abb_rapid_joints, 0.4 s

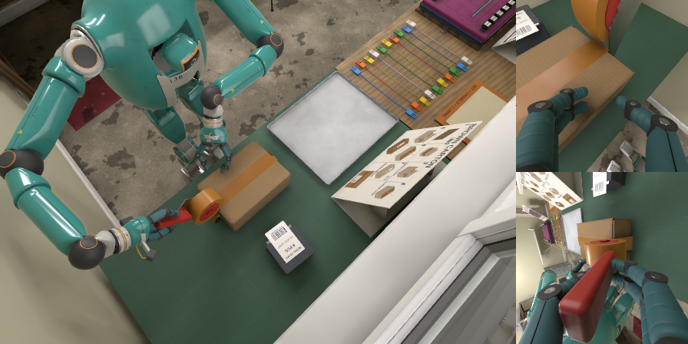R joints 51 81 -37 72 135 -83 96, 489 -381 256, 12 75 -65, -7 -65 -76, 18, tips 0 -14 144, 12 21 147, -12 21 148. L joints 69 18 -67 104 36 -68 131, 420 -170 127, 40 -52 -76, -81 -58 -2, 40, tips 0 29 145, 12 -28 146, -12 -28 146. Torso joints 478. Base. Camera 818 -377 1096, -26 27 -93, 76 65 -2
T_ROB_R: MoveAbsJ [51.4,81.2,-36.6,71.6,134.9,-83.4,96.4], vmax, fine, tool0;
T_ROB_R: g_MoveTo 18.3;
T_ROB_R: Set_thumb [0.0,-14.4,143.9];
T_ROB_R: Set_index [11.5,20.6,147.3];
T_ROB_R: Set_middle [-11.5,21.3,147.6];
T_ROB_L: MoveAbsJ [69.1,18.2,-66.5,103.8,35.6,-68.2,130.9], vmax, fine, tool0;
T_ROB_L: g_MoveTo 39.9;
T_ROB_L: Set_thumb [0.0,29.2,145.4];
T_ROB_L: Set_index [11.5,-27.6,146.3];
T_ROB_L: Set_middle [-11.5,-28.1,146.3];
Set_torso [477.6];
Set_base [0.0,0.0,0.0];

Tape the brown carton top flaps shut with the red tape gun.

T_ROB_R: MoveAbsJ [58.0,87.5,-36.2,78.0,126.3,-83.1,101.8], vmax, fine, tool0;
T_ROB_R: g_MoveTo 3.3;
T_ROB_R: Set_thumb [0.0,3.2,136.0];
T_ROB_R: Set_index [11.5,-4.8,136.3];
T_ROB_R: Set_middle [-11.5,-5.0,136.5];
T_ROB_L: MoveAbsJ [69.1,18.4,-65.9,103.6,36.9,-68.1,130.5], vmax, fine, tool0;
T_ROB_L: g_MoveTo 41.4;
T_ROB_L: Set_thumb [0.0,29.4,145.1];
T_ROB_L: Set_index [11.5,-27.9,146.4];
T_ROB_L: Set_middle [-11.5,-31.2,148.5];
Set_base [0.0,0.1,0.0];
